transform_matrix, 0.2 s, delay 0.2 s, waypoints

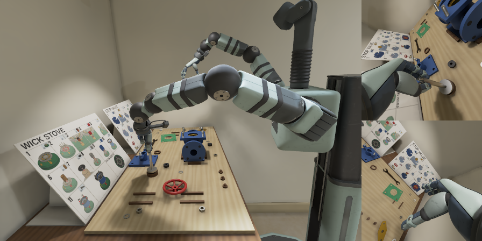R 563 -284 401, 0 -1 -100, 97 22 -1, 81, tips 13 -10 103, 18 89 104, 3 90 105, -11 90 102. L 625 207 128, -1 0 -100, -50 86 0, 4, tips 12 -28 104, 20 -47 106, 5 -43 104, -8 -34 50. Base. Camera 260 821 417, 32 -91 -24, -95 -32 -6
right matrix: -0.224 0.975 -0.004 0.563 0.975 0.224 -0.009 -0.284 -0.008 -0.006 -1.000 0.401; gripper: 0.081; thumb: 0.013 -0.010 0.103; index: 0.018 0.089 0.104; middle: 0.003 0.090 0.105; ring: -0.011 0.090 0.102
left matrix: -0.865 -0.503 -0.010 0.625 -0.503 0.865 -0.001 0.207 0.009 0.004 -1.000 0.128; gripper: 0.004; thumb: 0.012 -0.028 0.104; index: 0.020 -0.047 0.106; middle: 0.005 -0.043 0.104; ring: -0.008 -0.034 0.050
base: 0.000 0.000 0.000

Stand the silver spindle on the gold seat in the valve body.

right matrix: -0.228 0.974 -0.003 0.563 0.973 0.228 -0.020 -0.284 -0.019 -0.008 -1.000 0.400
left matrix: -0.864 -0.504 -0.011 0.623 -0.504 0.864 0.007 0.206 0.006 0.012 -1.000 0.170; gripper: 0.000; thumb: 0.014 -0.037 0.101; index: 0.018 -0.038 0.103; middle: 0.005 -0.042 0.103; ring: -0.008 -0.035 0.048
